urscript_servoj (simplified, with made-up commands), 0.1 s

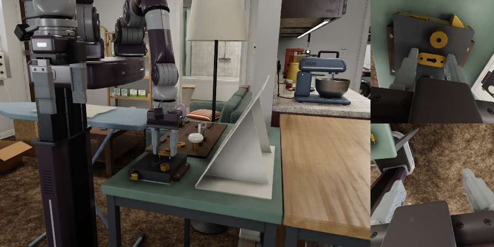R joints 66 12 21 117 1 31 -67, 189 -478 248, 1 1 -100, 0 -100 -1, 94. L joints -56 70 -8 95 1 22 140, 308 -180 55, 0 -1 -100, 100 -9 0, 45. Torso joints 872. Base. Camera 532 -983 352, -19 95 -25, 98 20 1
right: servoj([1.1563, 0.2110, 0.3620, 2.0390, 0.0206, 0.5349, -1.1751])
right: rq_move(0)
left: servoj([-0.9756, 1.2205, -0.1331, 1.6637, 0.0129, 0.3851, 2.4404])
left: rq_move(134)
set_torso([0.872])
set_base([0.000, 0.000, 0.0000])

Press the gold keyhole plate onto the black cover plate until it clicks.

left: servoj([-0.9778, 1.2291, -0.1313, 1.6567, 0.0125, 0.3819, 2.4466])
left: rq_move(161)
set_base([0.000, 0.000, -0.0003])
